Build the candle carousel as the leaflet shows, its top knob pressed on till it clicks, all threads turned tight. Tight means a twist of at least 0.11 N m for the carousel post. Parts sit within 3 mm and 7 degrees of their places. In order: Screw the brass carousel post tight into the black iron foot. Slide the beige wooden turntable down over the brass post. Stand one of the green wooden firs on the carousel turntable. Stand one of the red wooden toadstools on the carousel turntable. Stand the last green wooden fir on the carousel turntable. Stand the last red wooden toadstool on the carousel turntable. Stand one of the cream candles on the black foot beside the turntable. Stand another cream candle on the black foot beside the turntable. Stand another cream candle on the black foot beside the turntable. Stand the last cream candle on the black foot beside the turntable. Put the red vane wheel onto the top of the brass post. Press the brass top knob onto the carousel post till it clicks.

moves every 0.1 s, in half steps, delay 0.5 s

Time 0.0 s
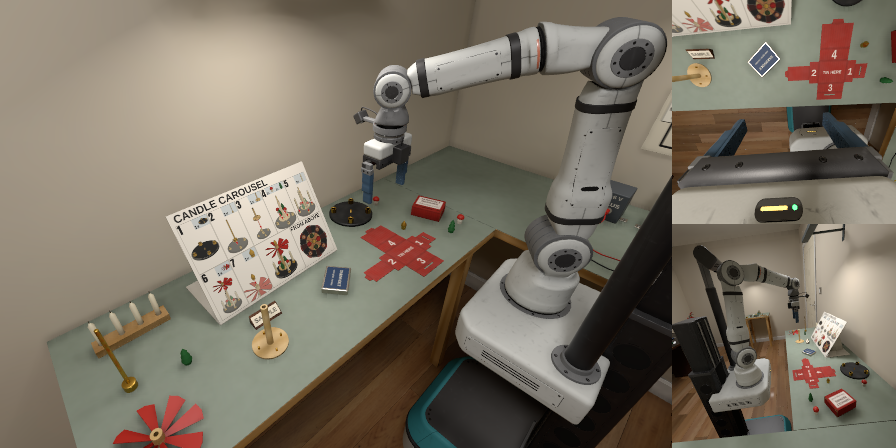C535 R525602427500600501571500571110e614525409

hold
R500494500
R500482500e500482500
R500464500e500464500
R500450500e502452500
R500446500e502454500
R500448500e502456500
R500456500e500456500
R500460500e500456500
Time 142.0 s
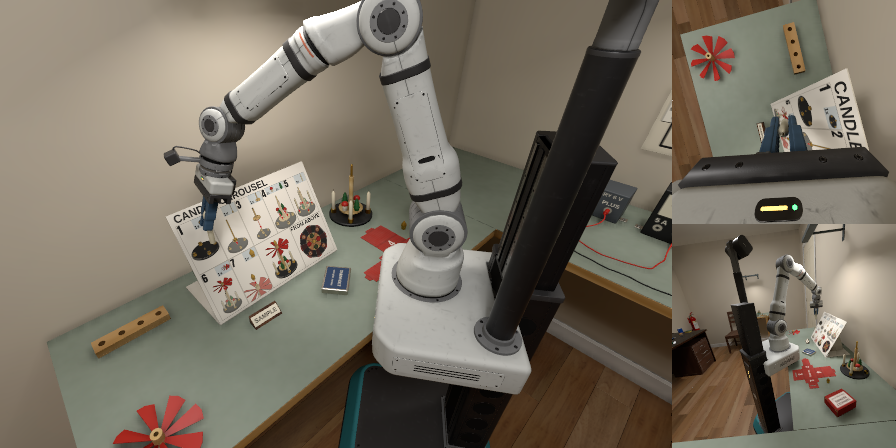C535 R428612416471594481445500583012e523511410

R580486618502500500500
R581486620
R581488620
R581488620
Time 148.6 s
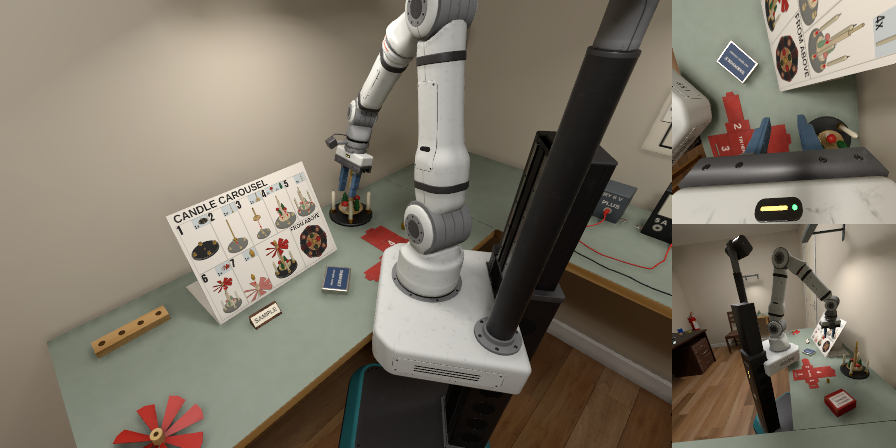C535 R501633471483598487438500579038e540509422

R425528381502498496500
R425528381502498498500
R423530381502496498500
R423528381502496498500
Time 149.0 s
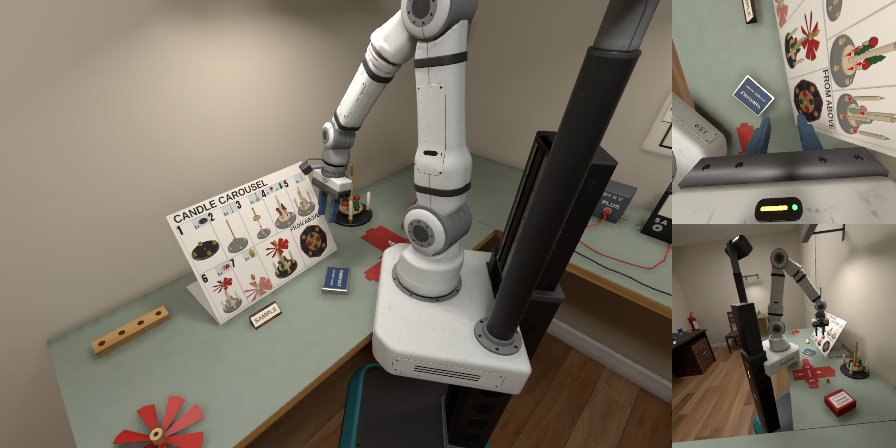C535 R486639448486598489437500577038e537508416

R423528381502498498500
R425528381502498498500
R425530381502496496500
R425530381502496496500
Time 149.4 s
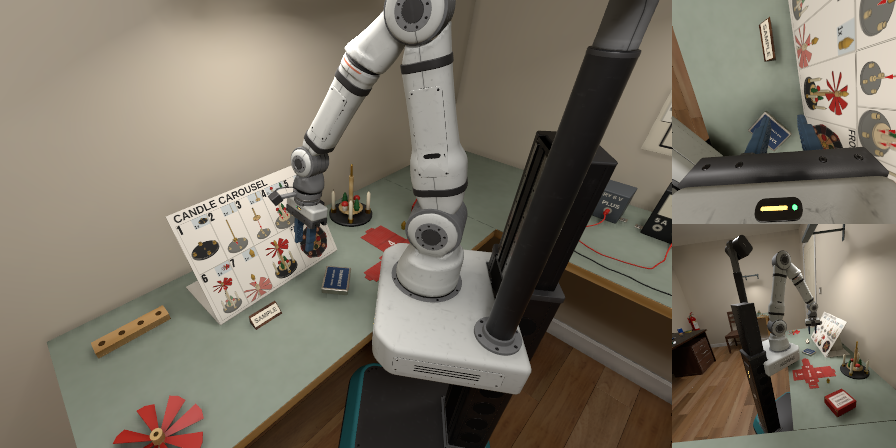C535 R472645424489599491435500576038e527510412

R425530379502498498500
R425528379502498498500
R425528379502498496500
R425530381502496496500
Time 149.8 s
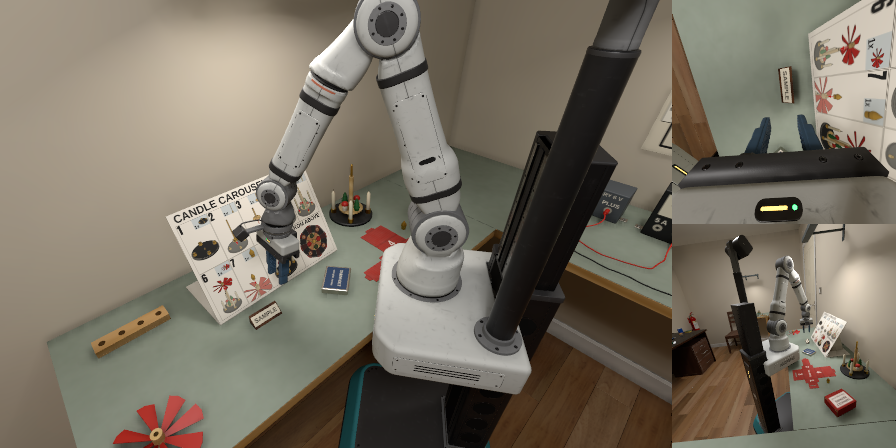C535 R457650401492599493434500575038e512514404

R425530381502496498500
R425530381502498498500
R425530381502498498500
R425530381502496496500
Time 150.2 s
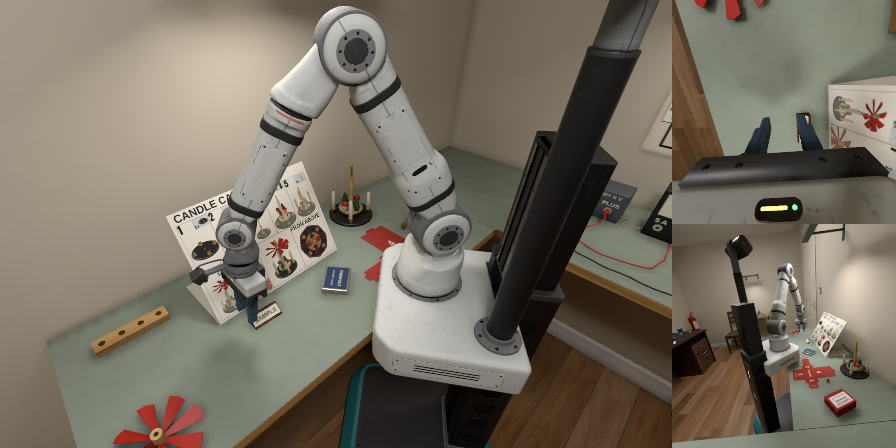C535 R442656377495600496432500574038e498522392

R430528387504496496500
R435526394
R447522413502498500500
R464516439
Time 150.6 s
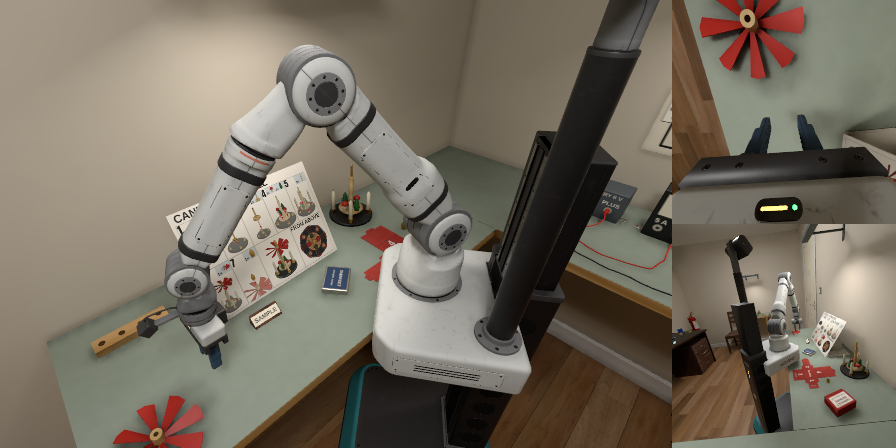C535 R427661353497600498431500572038e486534378

R478510466
hold
hold
R500498500
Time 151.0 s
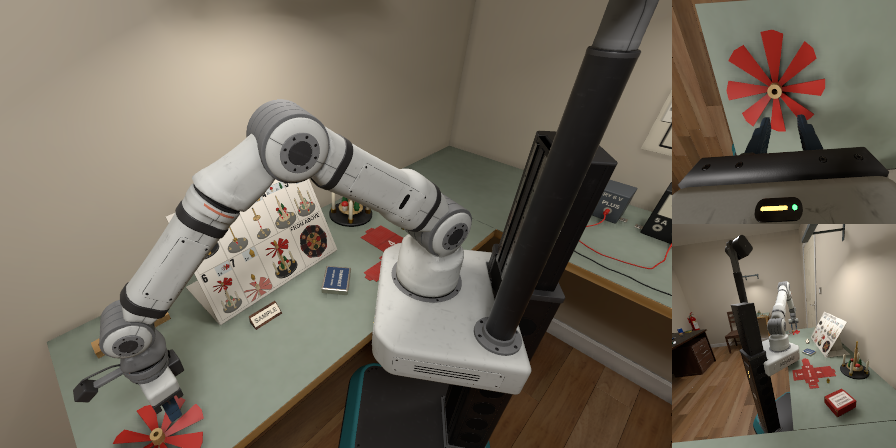C535 R414667332500600500429500571038e478549366

hold
R500508500500500498500
R500522500
R500534500
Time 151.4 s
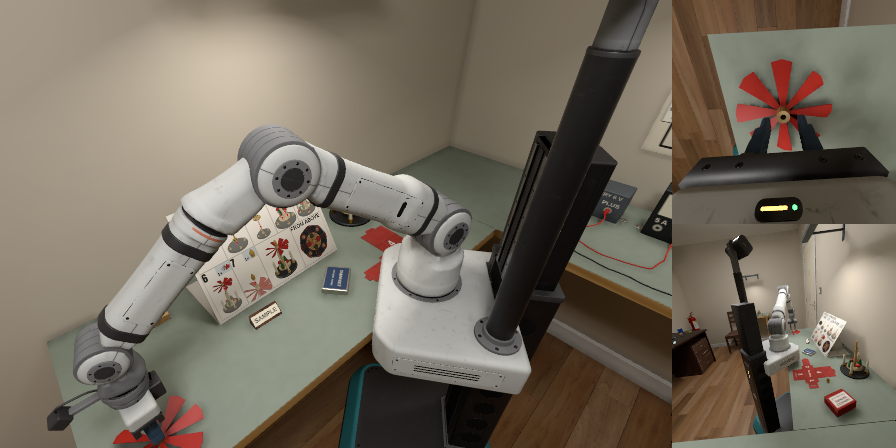C535 R411668328499600500429500571038e476553363

R500534500
R500526500
R500512500
hold
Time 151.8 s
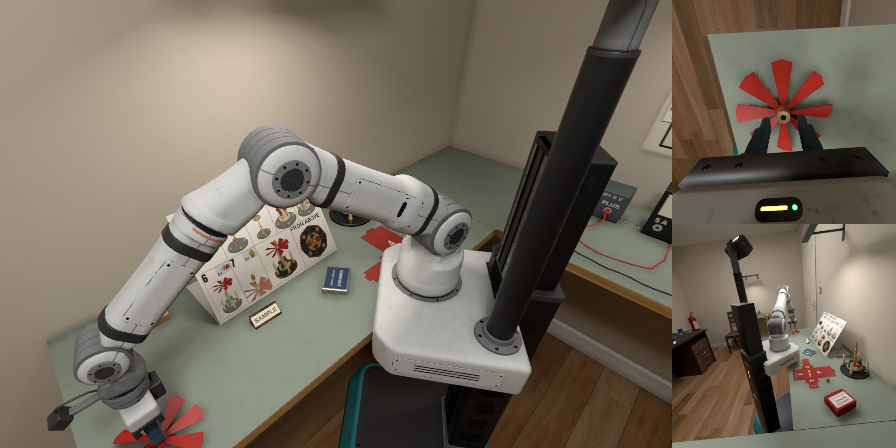C535 R411670328500600500429500571038e475554363

hold
hold
R500500500500500500462
hold
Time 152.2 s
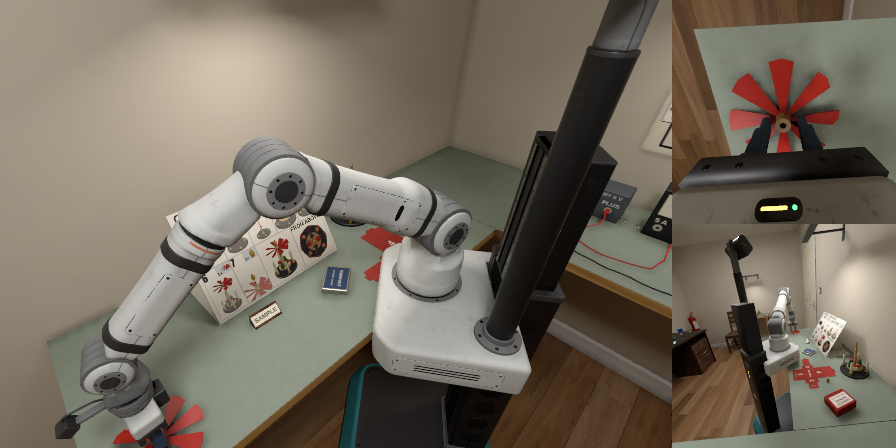C535 R411675328500600500429500571038e474558362

hold
hold
hold
hold
R500490500
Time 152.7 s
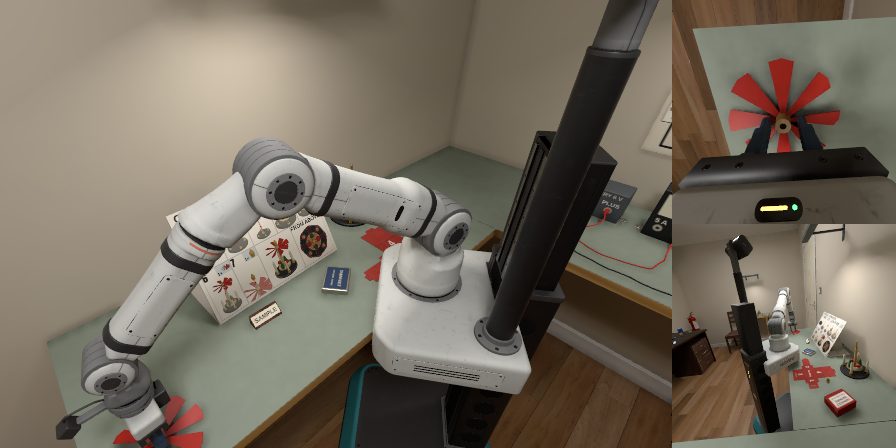C535 R411675328500600500429500571030e474557362

R502472502
R507460511
R517458528
R534464555
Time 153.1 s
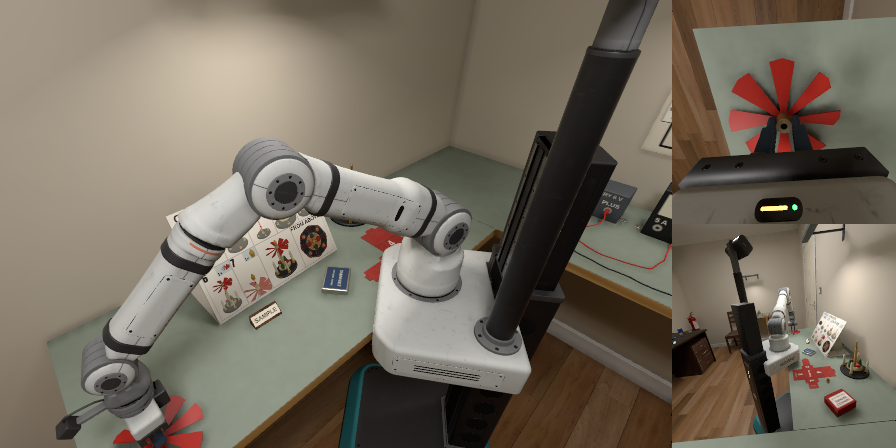C535 R411675328500600500429500571021e474558362

R550464579
R565462600
R570460609
R570458613
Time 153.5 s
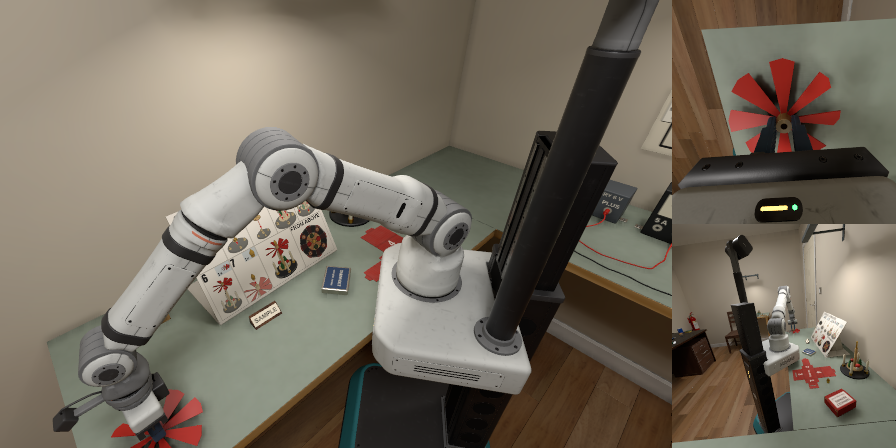C535 R412669331500600500429500571021e476552364

R572458613502498500500
R572458613
R572460613
R570460613
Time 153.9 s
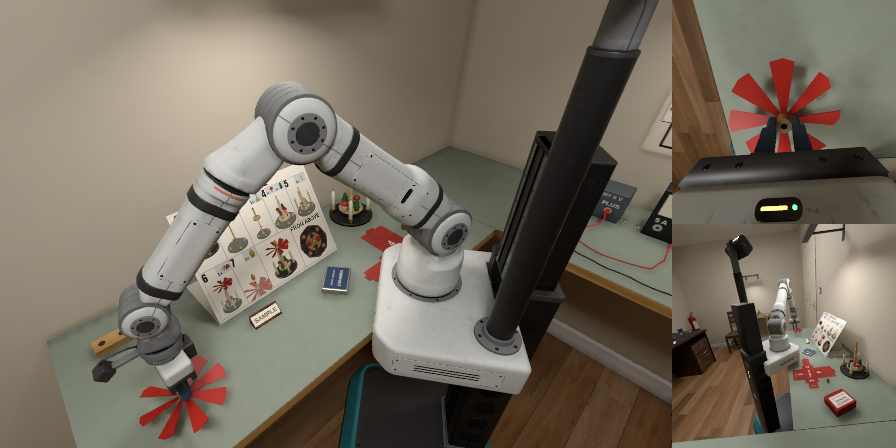C535 R424661349500600499429500571021e484537375

R570460613
R572458613
R572458613
R570458613
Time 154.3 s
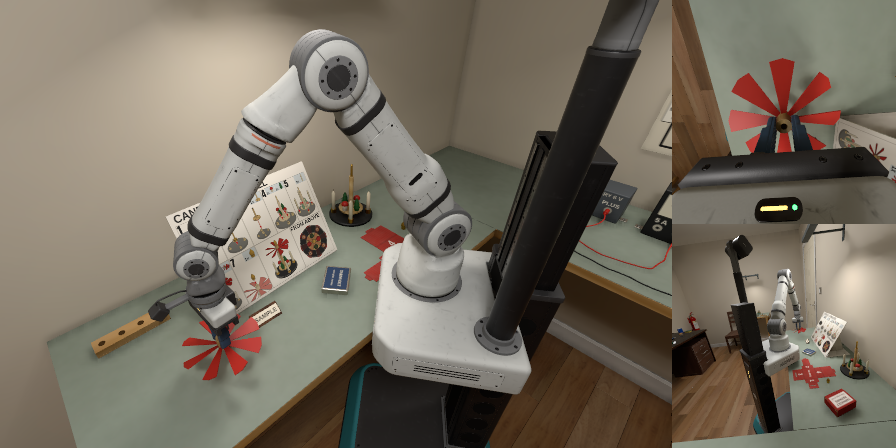C535 R439653372499600500429500570021e497524388

R570460613
R570460615
R572458615
R572458615
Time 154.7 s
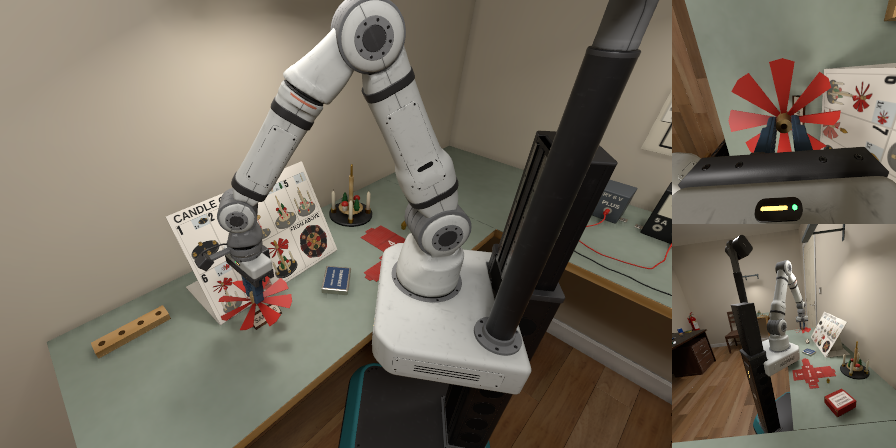C535 R454645395499600499429500570021e512514400

R572458615502498498500
R570458615
R570458615
R570460617
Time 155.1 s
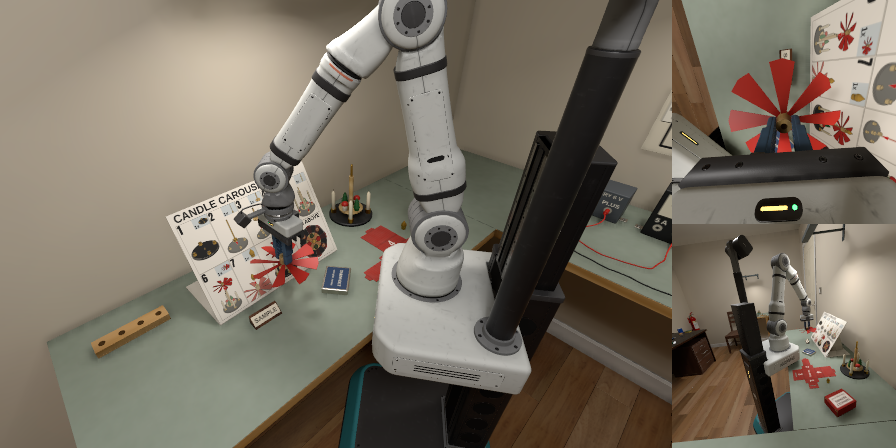C535 R469637417499600499429500570021e530509407

R568460618
R563464622
R557466627502498500500
R546474632
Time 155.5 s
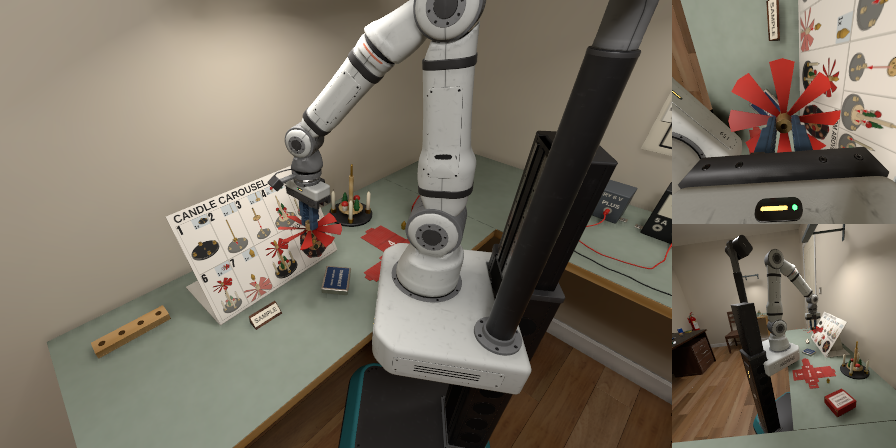C535 R483629440500600499428500570021e543507408

R534480637
R518488635
R503496628
R495500605
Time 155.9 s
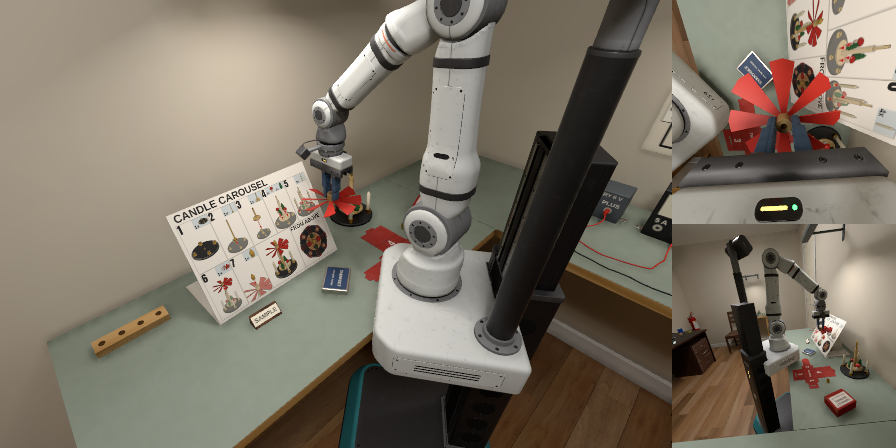C535 R497621463500600499428500569021e546507409

R492504575
R492502543
R494502519
hold
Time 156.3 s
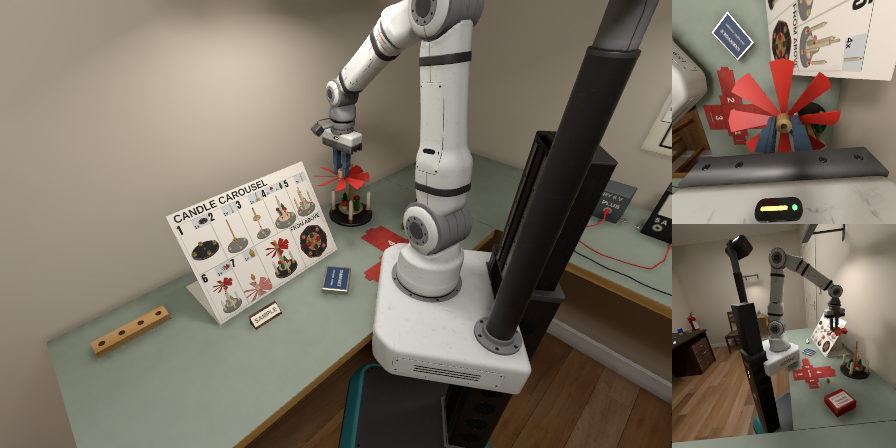C535 R501619489500600499428500569021e539509423

hold
hold
R507500513
R515500529
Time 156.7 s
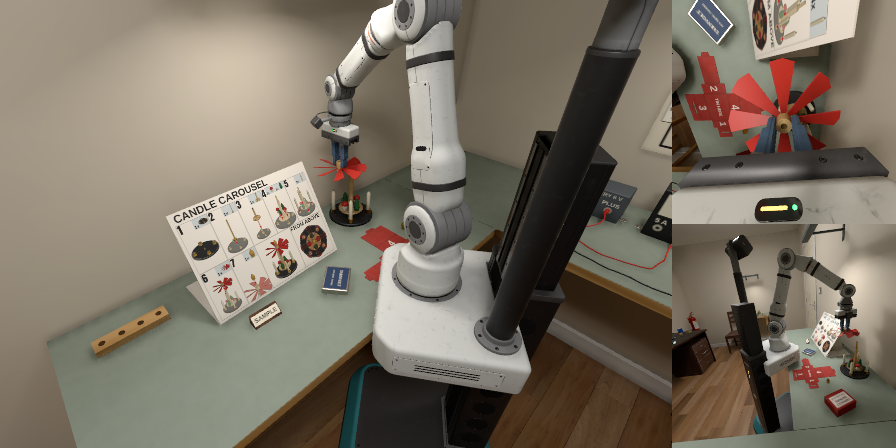C535 R500619500500600500428500569021e536511431

R525502550498500502500
R533502565
R538504573
R535506569
R525512550500500502500
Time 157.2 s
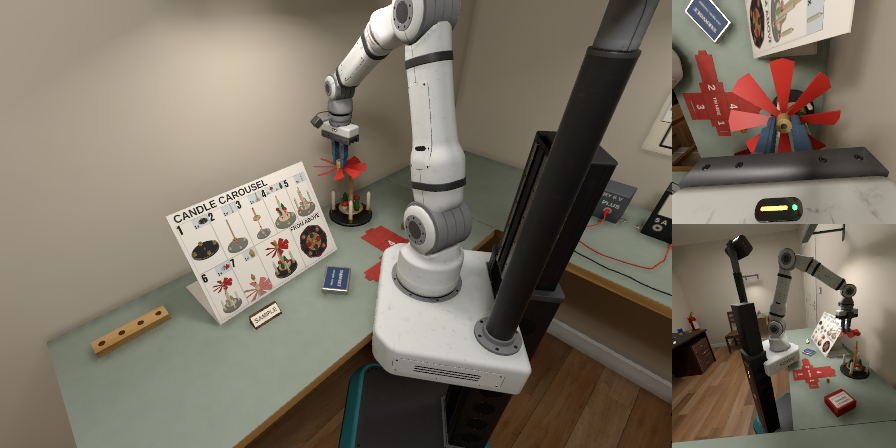C535 R501619503500600500428500569021e536512432

R517518530
R508520515
R503520506
R500518500
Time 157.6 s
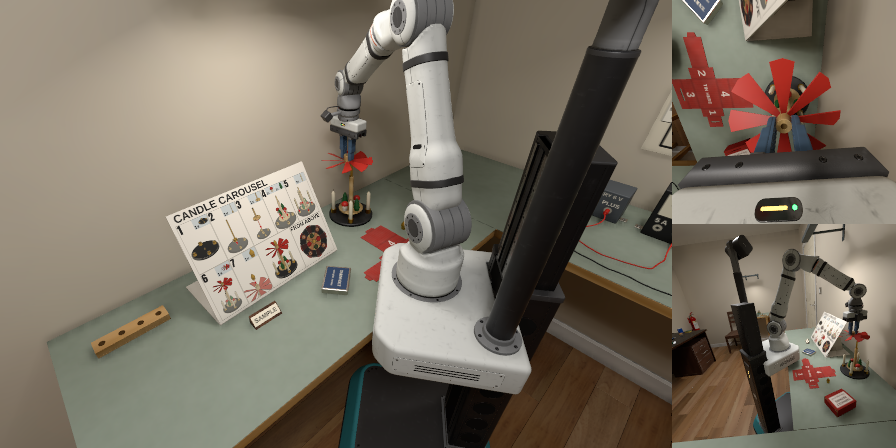C535 R508620516499600499428500569021e536515442

R500516498
R500510500
hold
hold
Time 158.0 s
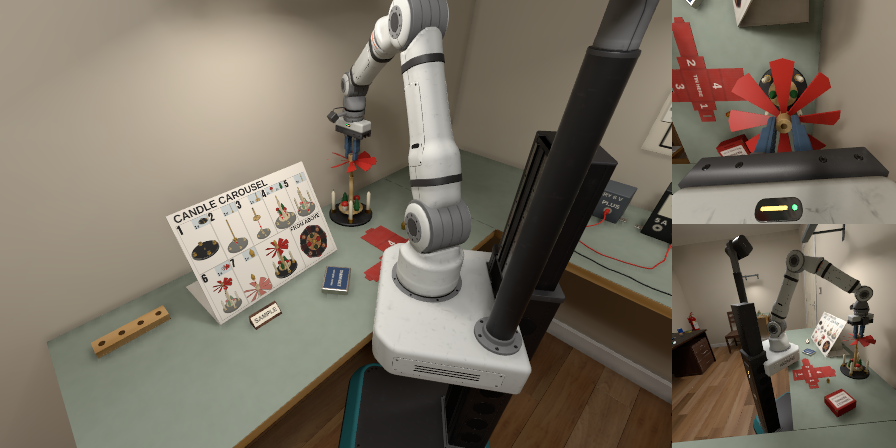C535 R510624521498600499428499569021e536517446

hold
R500512502
R500526502
R498536502
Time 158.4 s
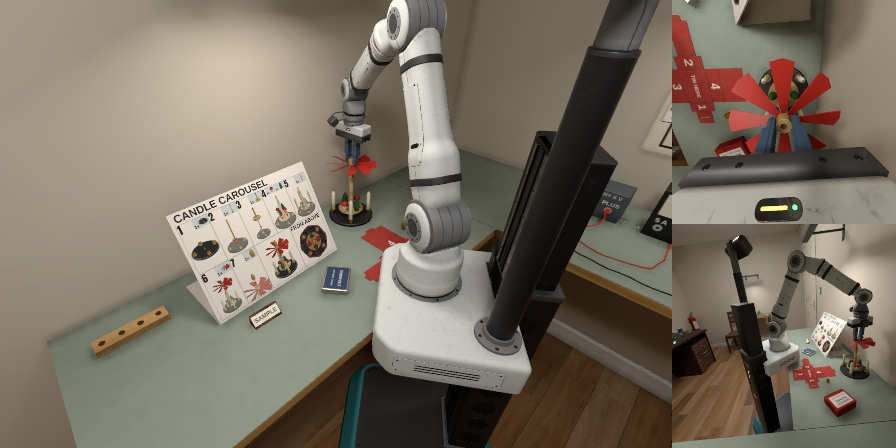C535 R510626520498600499428499569021e536518447

R498536502
R500532502
R500524502
R500514502
hold
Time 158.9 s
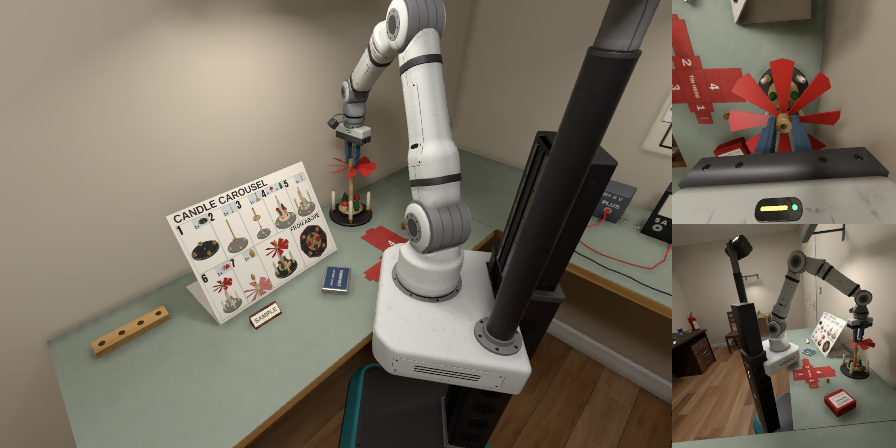C535 R510630520498600499428499569021e535519449

hold
R500502502500500500515
hold
hold
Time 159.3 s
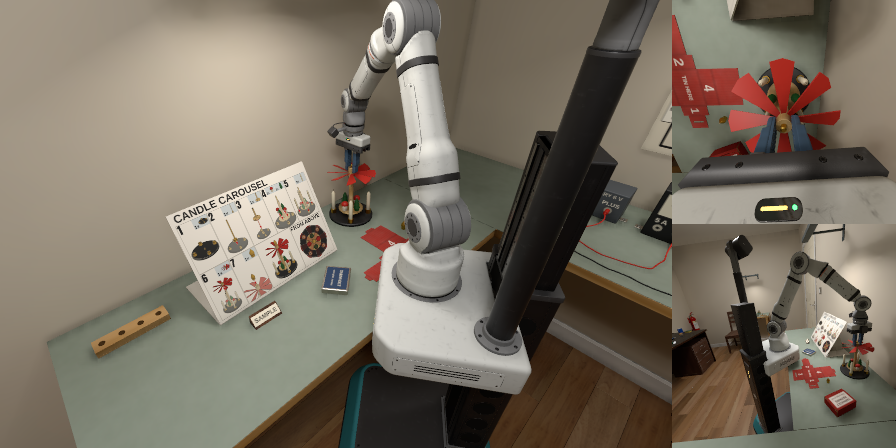C535 R510635520498600499428499569021e534520451

hold
R500490500
R500476500
R508466501
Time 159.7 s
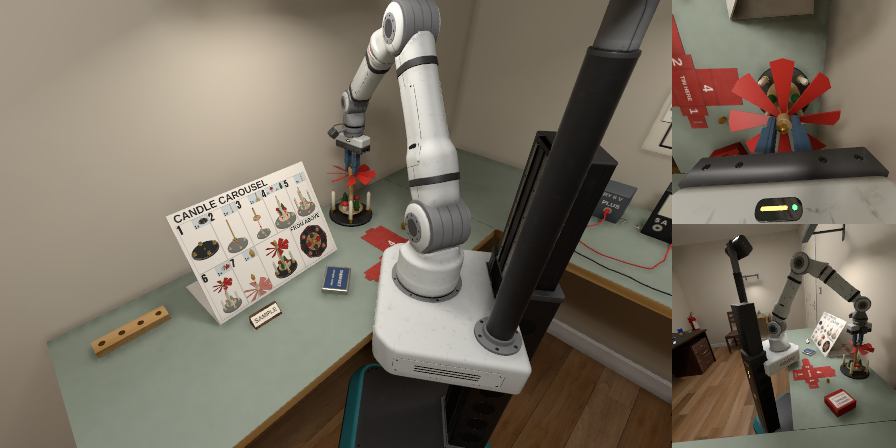C535 R510635520498600499428499569028e534520452

R523466506
R548472513
R572480521498498500500
R596492514498496502500
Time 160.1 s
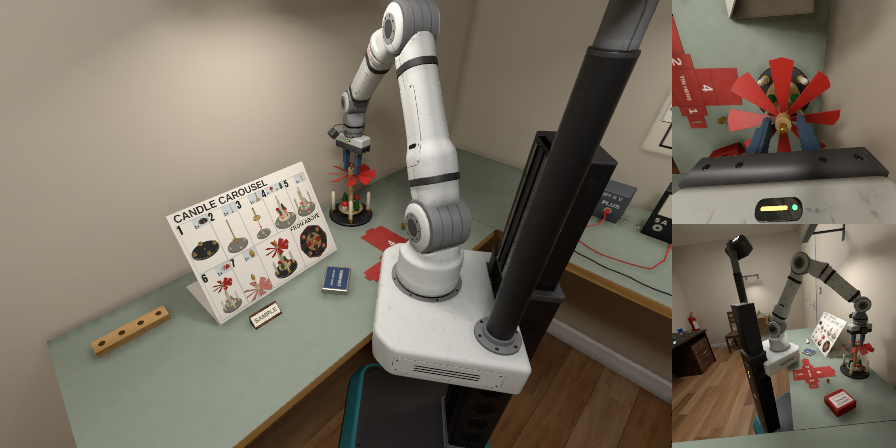C535 R510634520498600499428499569036e535519451

R613506503496496502500
R615522482496496502500
R603538467496494502500
R586556455496492502500
